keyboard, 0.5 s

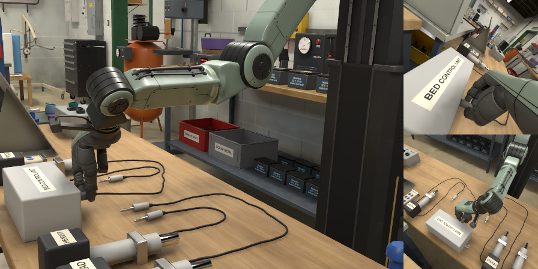R -233 347 920, 0 100 0, -44 0 90, 9, tips 18 42 148, 30 71 149, 8 70 150, -13 51 68. Base. Camera 397, 1 23 97, 100 -3 0

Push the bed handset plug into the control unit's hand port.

> a14 r1 s9 e1 x9 thumb 1 -1 0
